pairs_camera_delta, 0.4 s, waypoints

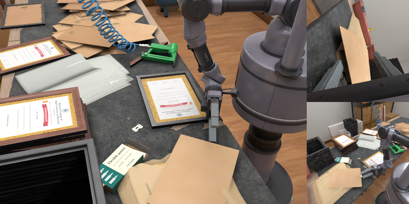R 202 101 1086, -12 73 -67, -5 -68 -73, 72. Camera 802, 2 -79 -62

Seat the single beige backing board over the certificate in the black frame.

position x=-4 y=+19 z=-22
